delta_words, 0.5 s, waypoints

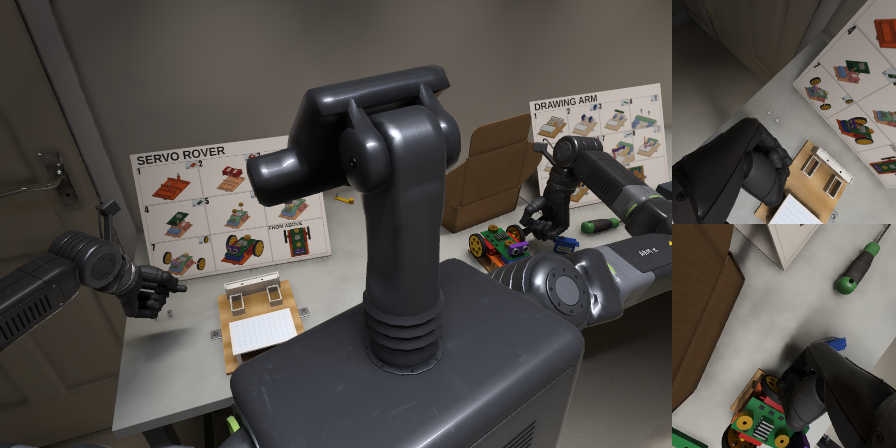R 413 618 815, -72 67 -18, 64 74 19, 0, tips 21 44 81, 17 50 125, 6 44 74, -10 40 66, -22 39 60. L -316 549 587, 68 61 41, 72 -64 -26, 0, tips 21 -44 80, 17 -48 125, 6 -43 74, -10 -40 66, -22 -39 60. Base. Camera 667, -2 57 82, 100 4 0

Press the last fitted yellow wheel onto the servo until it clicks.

R right 22 up 8 away 6 tipnear 1 ccw 1 tipleft 1t501501500i501495498m500500500r500500500l501500501 L left 2 tipaway 0t500500500i500500500m500500500r500500500l500500500 B500501501
